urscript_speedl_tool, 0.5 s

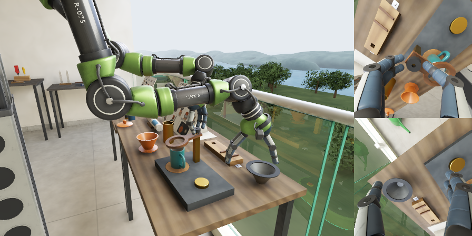R 234 333 586, -1 100 1, -99 -1 11, 126, tips 0 -75 146, 12 74 146, -12 74 146. L 77 292 764, 7 99 10, -56 12 -82, 38, tips 0 29 145, 12 -26 147, -12 -26 147. Base. Camera 471, 0 31 95, 100 1 0

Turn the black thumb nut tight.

speedl(in_tool([0.000, 0.000, 0.000, 0.00, 0.00, 0.00]), a=5) # right
rq_move(0) # right
set_thumb([0.000, 0.000, 0.000]) # right
set_index([0.000, 0.000, 0.000]) # right
set_middle([0.000, 0.000, 0.000]) # right
speedl(in_tool([0.000, 0.000, 0.000, 0.00, -0.20, -1.83]), a=5) # left
rq_move(176) # left
set_thumb([0.000, -0.007, 0.000]) # left
set_index([0.000, 0.000, 0.000]) # left
set_middle([0.000, 0.000, 0.000]) # left
set_base([0.000, 0.000, 0.000])
